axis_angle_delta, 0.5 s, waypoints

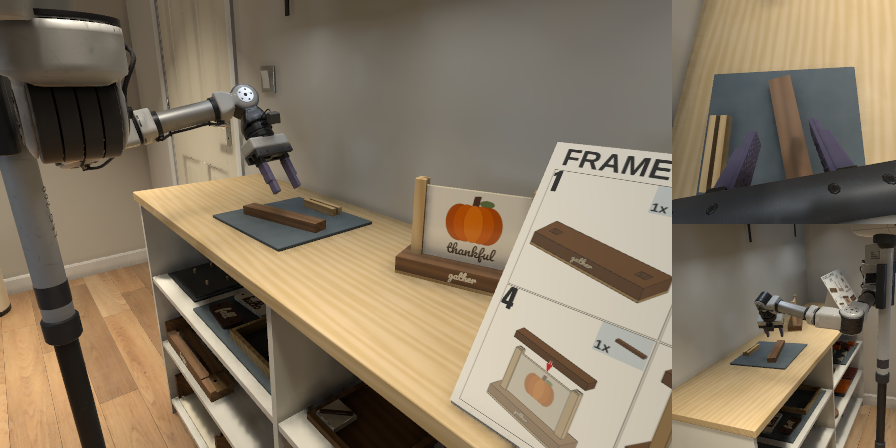R 553 365 97, 34 -46 -82, -81 -59 -1, 56. Base. Camera 395 -586 327, 27 91 -32, 96 -28 0

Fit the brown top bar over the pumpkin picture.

position: 0.6 -1.0 -3.1; rotation: -0.03 0.16 0.99 0.5
base: 0.0 0.0 0.0
